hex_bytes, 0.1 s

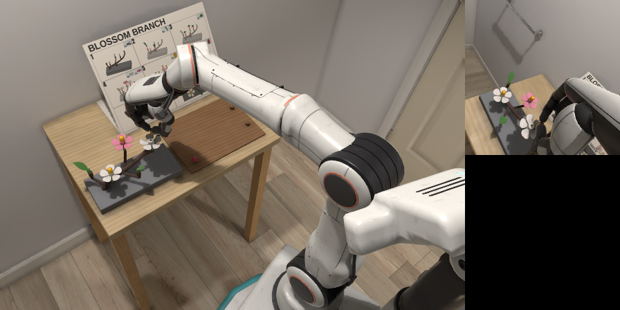R -179 801 704, 1 100 0, -88 1 47, 0, tips 25 49 155, 27 76 157, 9 63 91, -14 60 82, -31 58 74. Base. Camera 997, 3 79 62, 100 -4 0

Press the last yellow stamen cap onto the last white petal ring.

81780080B7ED802800FFA800800800800800800800800800800800800800800800800800800
